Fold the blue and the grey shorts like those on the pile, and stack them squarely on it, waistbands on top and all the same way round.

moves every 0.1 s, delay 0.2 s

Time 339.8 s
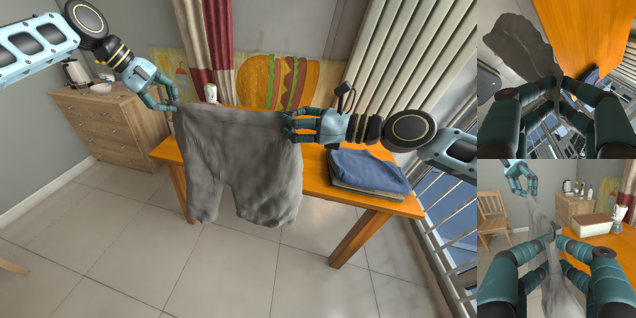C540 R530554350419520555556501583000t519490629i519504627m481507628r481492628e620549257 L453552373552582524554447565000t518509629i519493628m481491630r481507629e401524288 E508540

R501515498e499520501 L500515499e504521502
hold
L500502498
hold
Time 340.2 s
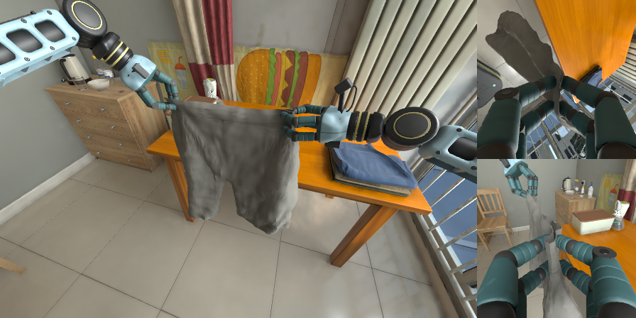C540 R530552350419520555556501583000t519490629i519504627m481507628r481492628e619549258 L453551373552582523554447565000t518509629i519493628m481491630r481507629e402524288 E508540

hold
hold
R500500499
hold
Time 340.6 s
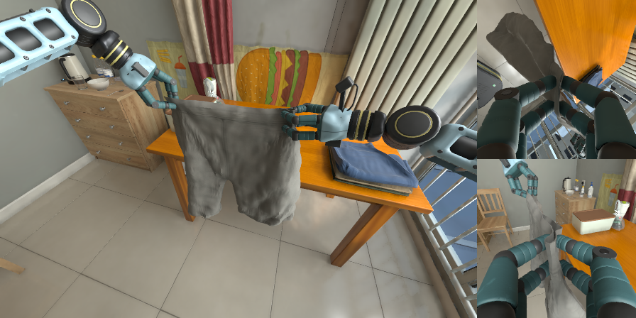C540 R530552350419520555556501583000t519490629i519504627m481507628r481492628e620549258 L453550373552582524554447565000t518509629i519493628m481491630r481507629e402525289 E508540

hold
hold
hold
hold
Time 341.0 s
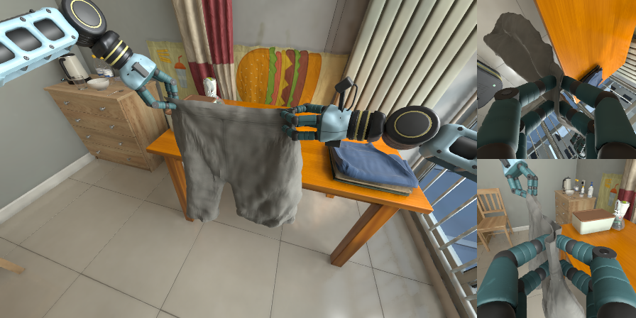C540 R530552350419520555556501583000t519490629i519504627m481507628r481492628e619549258 L453550373552582524554447565000t518509629i519493628m481491630r481507629e402525289 E508540

hold
hold
hold
hold
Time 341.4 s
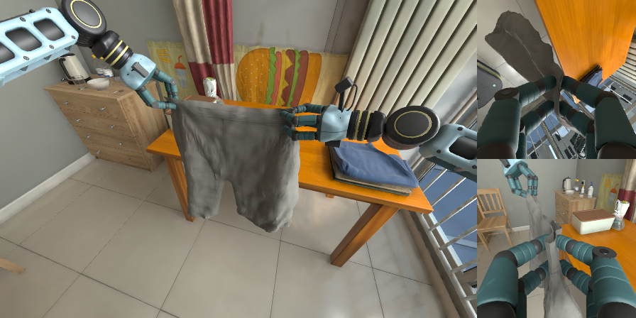C540 R530552350419520555556501583000t519490629i519504627m481507628r481492628e619549258 L453550373552582524554447565000t518509629i519493628m481491630r481507629e402525289 E508540

hold
hold
hold
hold
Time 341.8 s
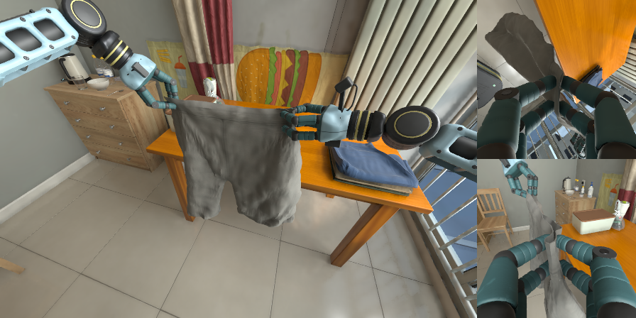C540 R530552350419520555556501583000t519490629i519504627m481507628r481492628e619549258 L453550373552582524554447565000t518509629i519493628m481491630r481507629e402525289 E508540

hold
hold
hold
hold
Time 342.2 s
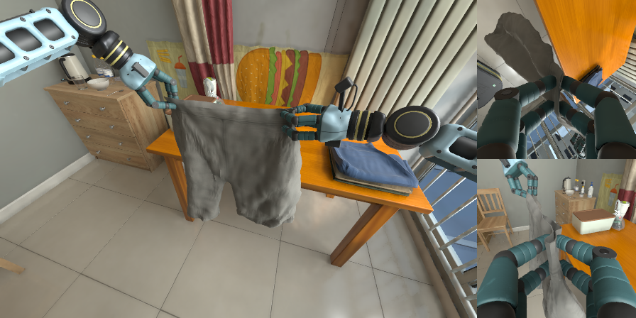C540 R530552350419520555556501583000t519490629i519504627m481507628r481492628e619549258 L453550373552582524554447565000t518509629i519493628m481491630r481507629e402525289 E508540

hold
hold
hold
hold
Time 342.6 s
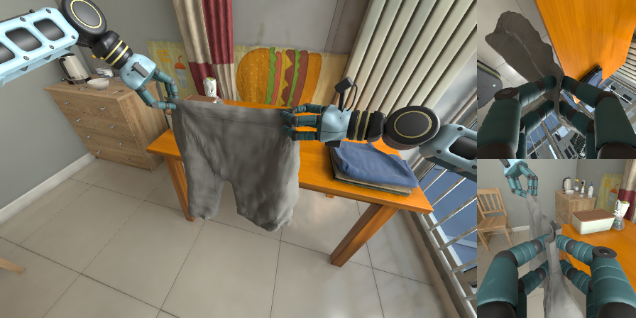C540 R530552350419520555556501583000t519490629i519504627m481507628r481492628e619549258 L453550373552582524554447565000t518509629i519493628m481491630r481507629e402525289 E508540

hold
hold
hold
hold
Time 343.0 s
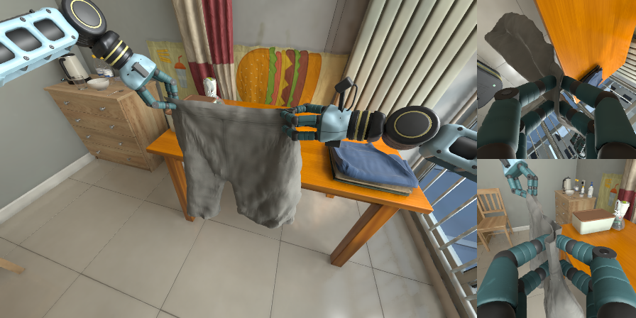C540 R530552350419520555556501583000t519490629i519504627m481507628r481492628e619549258 L453550373552582524554447565000t518509629i519493628m481491630r481507629e402525289 E508540

hold
hold
hold
hold
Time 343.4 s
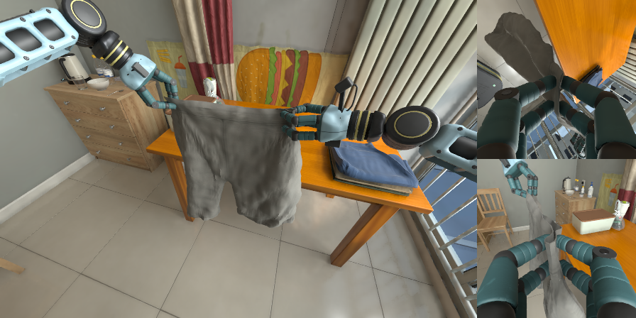C540 R530552350419520555556501583000t519490629i519504627m481507628r481492628e619549258 L453550373552582524554447565000t518509629i519493628m481491630r481507629e402525289 E508540

hold
hold
hold
hold
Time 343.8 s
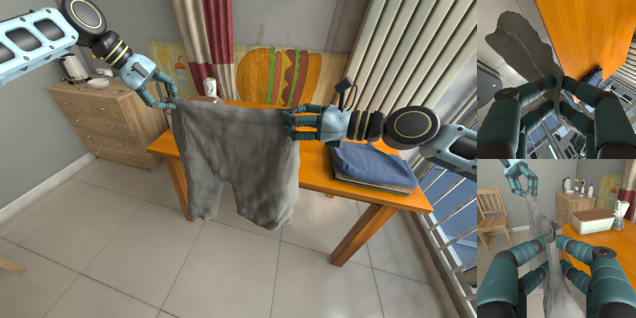C540 R530552350419520555556501583000t519490629i519504627m481507628r481492628e619549258 L453550373552582524554447565000t518509629i519493628m481491630r481507629e402525289 E508540

hold
hold
hold
hold
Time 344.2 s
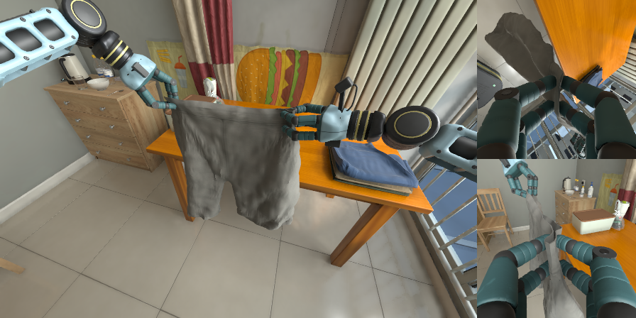C540 R530552350419520555556501583000t519490629i519504627m481507628r481492628e619549258 L453550373552582524554447565000t518509629i519493628m481491630r481507629e402525289 E508540

hold
hold
hold
hold
R500512498495503501500 L500512499
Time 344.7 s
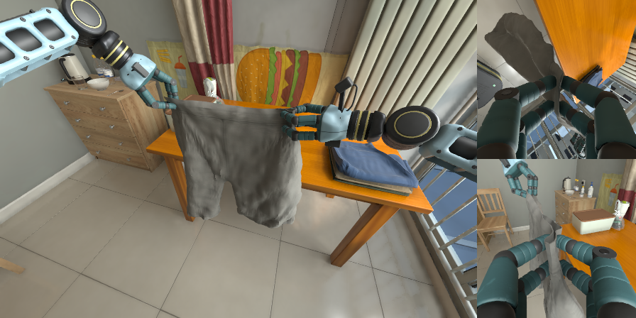C540 R530552350419520555556501583000t519490629i519504627m481507628r481492628e619549258 L453550373552582524554447565000t518509629i519493628m481491630r481507629e402525289 E508540

R499525497490505503500 L500526500
R499536497486507504500 L500538501
R498541497484508504500 L500542501499500500500
R498542497484508504500 L501543501
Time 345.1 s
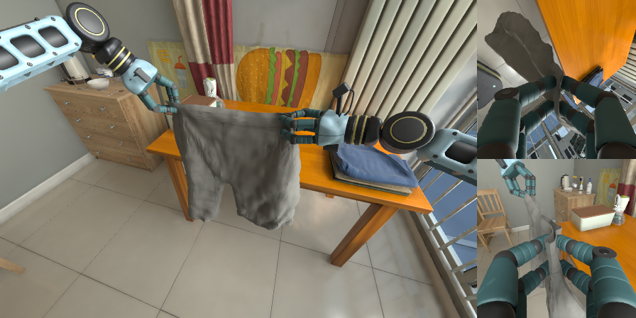C540 R530556350420522556558506581000t519490629i519504627m481507628r481492628e619549258 L453555373552582524554447565000t518509629i519493628m481491630r481507629e401526289 E508540

R498542496483509504500 L501543500e496512503
R498542496483509504500 L501543500500499501500
R498541496483509504500 L501543501
R498541497483508504500 L500544501
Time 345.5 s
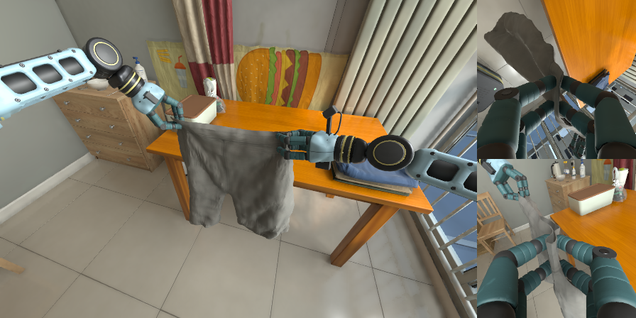C540 R529570349424528558565523573000t519490629i519504627m481507628r481492628e619548257 L453568374552582523554447566000t518509629i519493628m481491630r481507629e399531289 E508540

R499541497484508503500 L500544501499500500500
R499542497483508503500 L501544501499500500500
R499542497483509503500 L501543501
R498542497483509504500 L501543501
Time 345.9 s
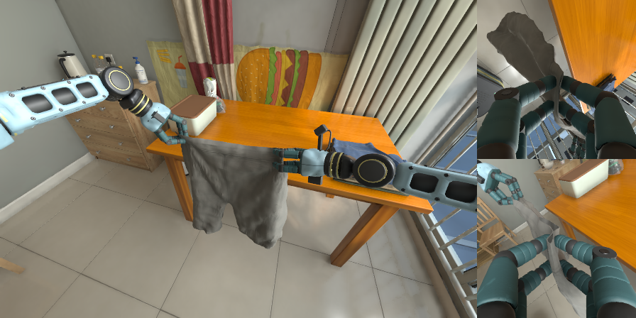C540 R528583349428536559569538561000t519490629i519504627m481507628r481492628e618544260 L453582375551583523554448566000t518509629i519493628m481491630r481507629e397535290 E508540

R498542497484509504500 L500543501e503513507
R498542497484509504500 L500543501
R499542497483508504500 L501543501499499501500
R499542497483508504500 L501543501
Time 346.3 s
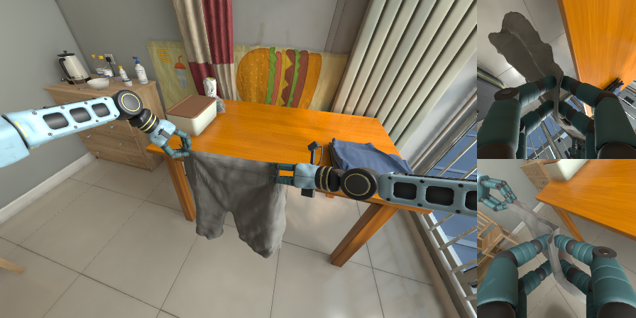C540 R528596348431543559572551547000t519490629i519504627m481508628r481492628e614540264 L454596375551583522554449566000t518509629i519493628m481491630r481507629e397540292 E508540

R499542498483508504500 L501543501
R498542497483509504500 L501543501
R498540497484509503500 L501541500
R498529497488506502500 L500529500500500500500
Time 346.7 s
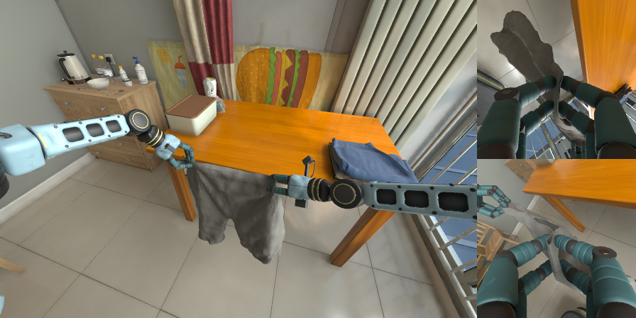C540 R527610348434550556573561531000t519490629i519504627m481508629r481492628e610541269 L454610376551584522554450567000t518509629i519493628m481491630r481507629e399544294 E508540

L500516499
hold
hold
hold
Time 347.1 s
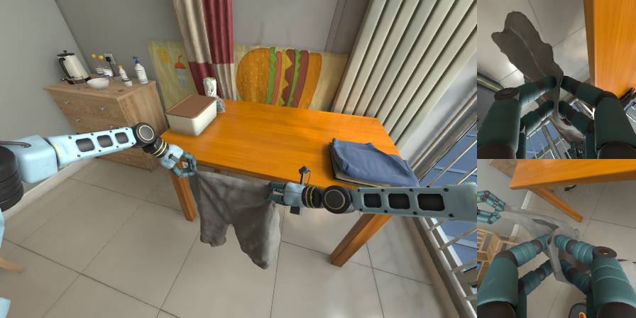C540 R527619347436556553573566518000t519490629i519504627m481508629r481492628e606543274 L454619376551584521554450568000t518509629i519493628m481491630r481507629e400549296 E508540

L500499499
hold
hold
hold
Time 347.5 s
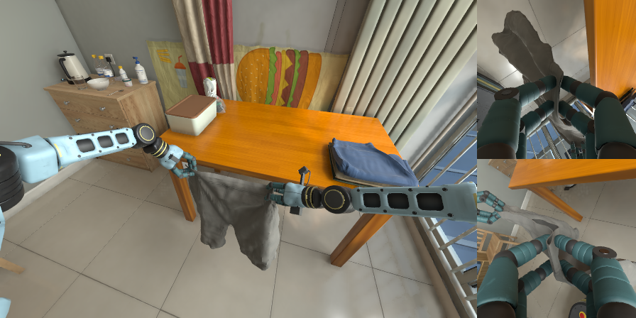C540 R527619347437556553573566518000t519490629i519504627m481508629r481492628e606543274 L454620376550584522554450567000t518509629i519493628m481491630r481507629e400549296 E508540

R500499500
hold
hold
hold
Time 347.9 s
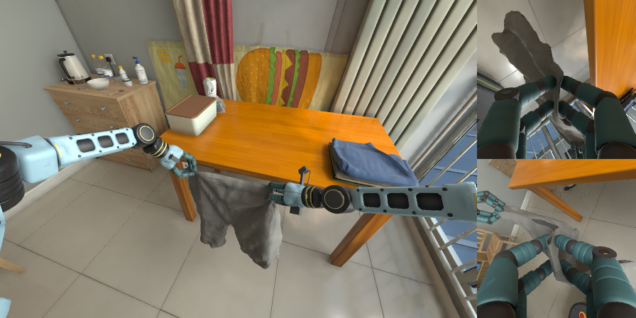C540 R527619347437556553573566518000t519490629i519504627m481508629r481492628e606543274 L454620376550584522554450567000t518509629i519493628m481491630r481507629e400549296 E508540

hold
hold
hold
B503499500
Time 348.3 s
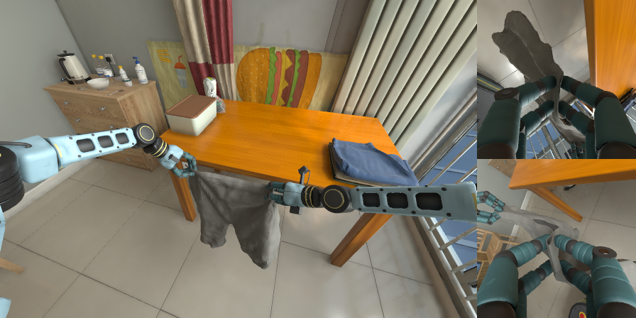C540 R527619347437556553573566518000t519490629i519504627m481508629r481492628e606544274 L454620376550584522554450567000t518509629i519493628m481491630r481507629e400549296 E508540

B509498500
R501499499 B518496500
B526494500
B534492500
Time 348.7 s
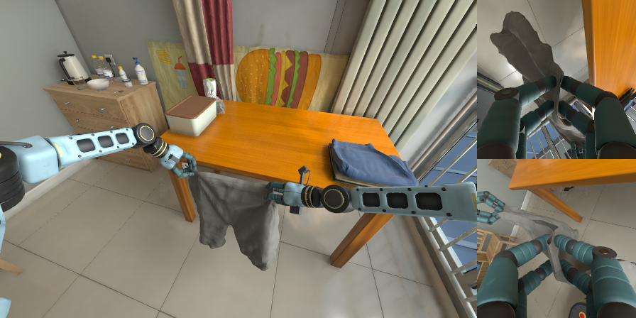C540 R527619348437556554573566518000t519490629i519504627m481508629r481492628e606544274 L454619377551583522554450567000t518509629i519493628m481491630r481507629e400549296 E508540

B541490501
B547489501
B552488500
B556487500
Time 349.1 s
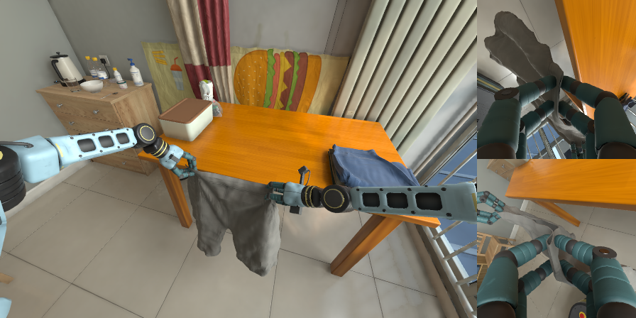C540 R527619348437556553573566518000t519490629i519504627m481508629r481492628e605544272 L454620377551584522554450567000t518509629i519493628m481491630r481507629e400549295 E508540

B558486500
B559486501
B558486500
B557487501
